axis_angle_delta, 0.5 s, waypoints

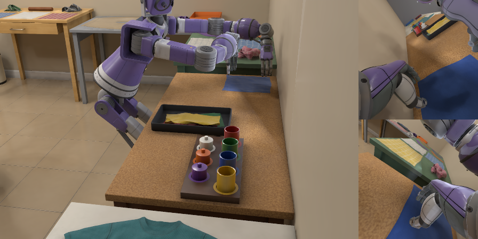R 470 112 888, 0 0 -100, 5 100 0, 50, tips 15 14 124, 21 79 125, 4 80 125, -13 79 122. L 651 100 888, 1 -1 -100, -8 100 -1, 50, tips 15 -14 124, 21 -79 125, 4 -79 125, -13 -80 121. Base. Camera 552 -1838 1541, -17 88 -44, 98 17 -2

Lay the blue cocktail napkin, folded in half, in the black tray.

right position: 0.0 0.0 0.0; gripper: 5.0; thumb: 0.0 -0.1 0.0; index: 0.0 0.0 0.0; middle: 0.0 0.0 0.0; ring: 0.0 0.0 0.0
left position: 0.0 -0.1 -0.1; gripper: 5.0; thumb: 0.0 0.0 0.0; index: 0.0 0.0 0.0; middle: 0.0 0.0 0.0; ring: 0.0 0.0 0.0
base: 0.7 1.5 -0.1
